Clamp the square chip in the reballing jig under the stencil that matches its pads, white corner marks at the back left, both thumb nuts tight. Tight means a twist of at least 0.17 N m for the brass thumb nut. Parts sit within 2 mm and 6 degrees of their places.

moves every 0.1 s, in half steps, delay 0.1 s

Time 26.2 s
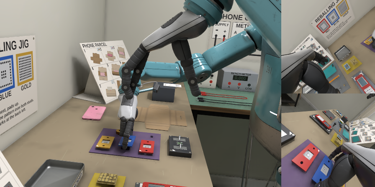C515 R496584431500600500486500401051t515500624i515589624m507544565e556537493 L512527362508600500600492497096t515512623i521394624m504394625e569519314

R551466506500498500500e517516544
R579482507500496500500m500501499
R600494509500496498500
R606498510500496498500
R604502508
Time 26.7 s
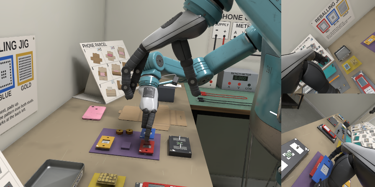C515 R514578433500600500488500401051t515501625i515589624m507545563e561542505 L512527362508600500600492497096t515512623i521394624m504394625e569518314

R596502509500496498500
R581502507
R563506505
R539510504
R520512502
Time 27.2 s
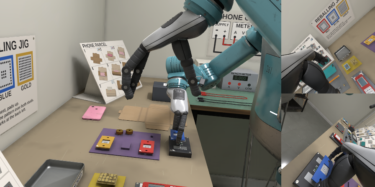C515 R535579434500600500490500400051t515501625i515589624m507545563e572549516 L512527362508600500600492497096t515512623i521394624m504394625e569518314

R506510501
hold
hold
Rt499508500
hold
R502502498502498504500
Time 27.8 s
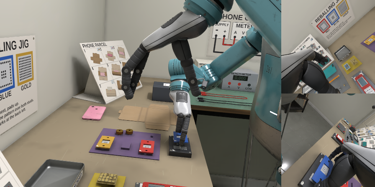C515 R537581435500600500490500400051t515501625i515589624m507545563e574550517 L512527362508600500600492497096t515512623i521394624m504394625e569518314

R502504496507500507500
R502506496507500505500
R500508498
R500510500
R500512500
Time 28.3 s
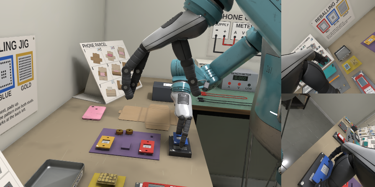C515 R537582434497600504491504400051t514501624i515589624m507545563e574550516 L512527362508600500600492497096t515512623i521394624m504394625e569518314

R500510500
R500508500
hold
hold
Rt501508501
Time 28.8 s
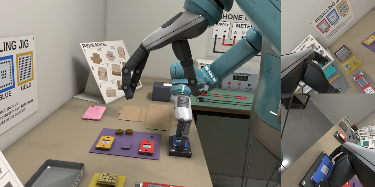C515 R537584434497600504491503400051t515500624i515589624m507545563e574550516 L512527362508600500600492497096t515512623i521394624m504394625e569518314

Rt501506501i501495501
Rt501500501i501500502m500500503
Rt500495500i500509502m500499507
Rt501493500i500516500m500498508
Rt500489498m500499508
R500502500
Ri500503499
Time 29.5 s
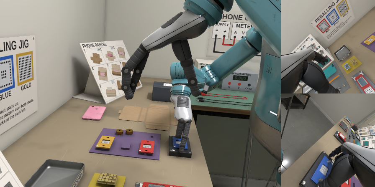C515 R537584434497600504491503400067t515491624i515604624m507543573e574550516 L512527362508600500600492497096t515512623i521394624m504394625e569518314

Ri500501500
hold
hold
hold
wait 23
R500488500t500508502i500498501
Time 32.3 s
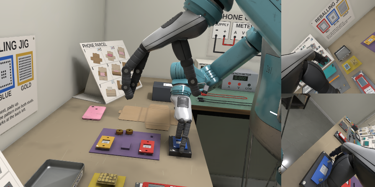C515 R537584434497600504491504400072t515488623i515606624m507543574e574550516 L512527362508600500600492497096t515512623i521394624m504394625e569518314

R496476502t500513502i500493502
R475470511500496500500t500516501i500489501
R452470524498492500500t500512500i500488501
R427480534498486498500t500510500i500489500
R412492544498480496500t500512500i500488500
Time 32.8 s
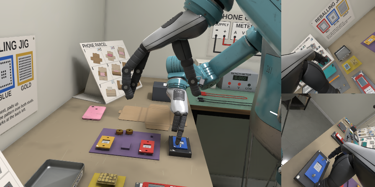C515 R532579437497600503494503400049t515504625i515594625m507543574e571547516 L512527362508600500600492497096t515512623i521394624m504394625e569518314

R405498547498476496500t500514500i500489500
R402500545498476498500t500512500i500489500
R408500543498476498500i500488500
R414502542498478498500t500505499i500492499m500500499
R430506536500484500500t500498500i500499500m500501500
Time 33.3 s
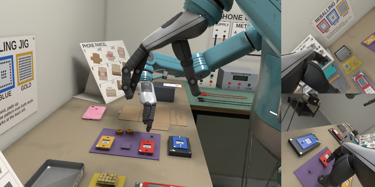C515 R508578448500600500514500401024t515521625i515576626m507543574e559537511 L512527362508600499600492497096t515512623i521394624m504394625e569518314

R447514526500490502500t500500499i500498500
R470518516t501512497i501486497m500500498
R487520508t500501500i500498500m499500500
Rt500506500i500494499
R500506500t499495502i499506502m500500501
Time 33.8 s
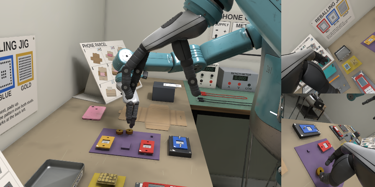C515 R496581454500600499523499403012t516528623i516565624m506544573e553530503 L512527362508600499600492497096t515512623i521394624m504394625e569518314

hold
hold
R502508500t500498500i500502500
R502516498
R502522498500500498500
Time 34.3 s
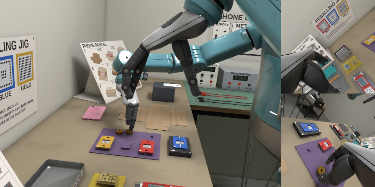C515 R496582454500600500522500403019t515523625i515571626m506544574e553530503 L512527362508600500600492497096t515512623i521394624m504394625e569518314

R500522498
R500518500
R500512500
hold
hold
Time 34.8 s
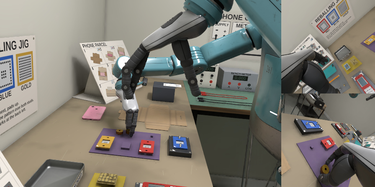C515 R497587454501600499523499403020t515522625i515572626m506544574e553531501 L512527362508600500600492497096t515512623i521394624m504394625e569518314

hold
Rt500506500i500494500
hold
Rt500506500i500494500
Rt500505500i500493500
Rt500505500i500493500
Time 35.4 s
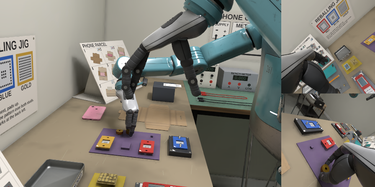C515 R497587454500600499523499403012t515528625i515566626m506544574e553531500 L512527362508600500600492497096t515512623i521394624m504394625e569518314

Rt500501499i500497499
R498502502t501505499i501494498
Rt501509497i502490496m500500497
Rt501511497i502488497
Rt501511497m500500497
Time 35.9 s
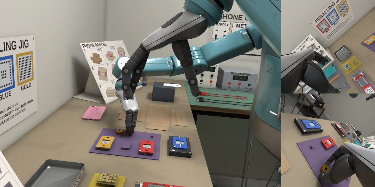C515 R497587454500600499522499403009t515529624i516563625m506544572e553531500 L512527362508600500600492497096t515512623i521394624m504394625e569518314

Rm500500497
Rm500500497
Rm500500497
hold
Ri501490497m500500497
R500496500
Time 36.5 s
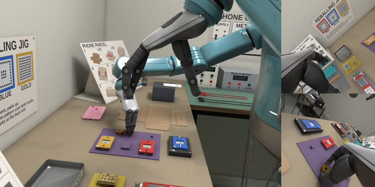C515 R497587454500600499522499403009t515529624i516563626m507544568e553531500 L512527362508600500600492497096t515512623i521394624m504394625e569518314

R500488500
R502472500500498500500m500500497
R504456498500496500500
R521454486500488500500
R545462469500478500500
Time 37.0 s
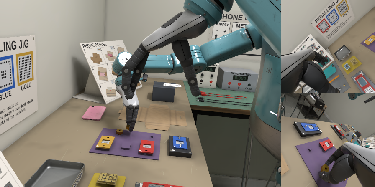C515 R497582454500600500524500403009t515529624i515563626m507544563e553530502 L512527362508600500600492497096t515512623i521394624m504394625e569518314

R567476456500468498500
R581488449500464498500
R588498442500462498500
R590502441500462500500e511520487
R586500444500462500500e506516483
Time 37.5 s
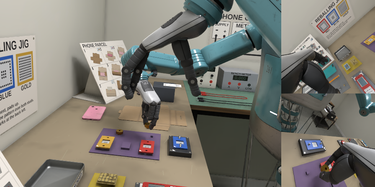C515 R514576442500600500549500413009t515529624i515563626m507544563e555535502 L512527362508600500600492497096t515512623i521394624m504394625e569518314

R582500446500464498500e505514477
R571502452500472498500
R558506461500482498500
R539512475500490498500
R519516488
